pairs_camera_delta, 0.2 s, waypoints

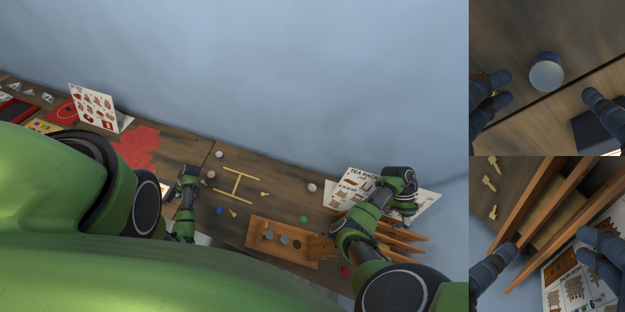R 689 286 710, 9 75 65, -36 -58 73, 56, tips 0 -37 145, 12 36 147, -12 36 146. L -266 220 925, 2 50 86, -85 46 -25, 67, tips 0 43 145, 12 -42 147, -12 -41 146. Base. Camera 1770, 0 -51 -86

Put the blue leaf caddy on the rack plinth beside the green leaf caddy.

R: position x=+61 y=+15 z=-17 rotation rx=+12.5 ry=+12.7 rz=+8.7 grip=+1 thumb thumb_x=+0 thumb_y=+0 thumb_z=+0 index index_x=+0 index_y=+0 index_z=+0 middle middle_x=+0 middle_y=+0 middle_z=+0 | L: grip=+1 thumb thumb_x=+0 thumb_y=+0 thumb_z=+0 index index_x=+0 index_y=+0 index_z=+0 | base forward=+0 left=+0 turn_left=+0.0
